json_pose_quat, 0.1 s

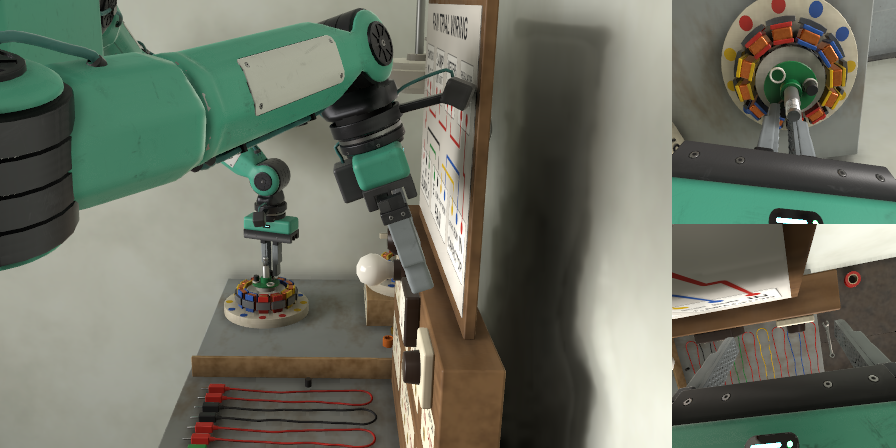R 573 -246 410, 35 0 -94, 0 -100 0, 110. L 348 556 88, 0 1 -100, -94 34 0, 11. Base. Camera 502 -928 653, -1 96 -30, 100 1 1
{"right": {"position": [0.573, -0.246, 0.410], "rotation": [0.000, -0.984, 0.000, -0.176], "gripper": 0.110}, "left": {"position": [0.348, 0.556, 0.088], "rotation": [0.002, -0.576, 0.817, 0.002], "gripper": 0.011}, "base": [0.000, 0.000, 0.000]}

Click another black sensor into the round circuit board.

{"left": {"position": [0.347, 0.556, 0.082], "gripper": 0.000}}
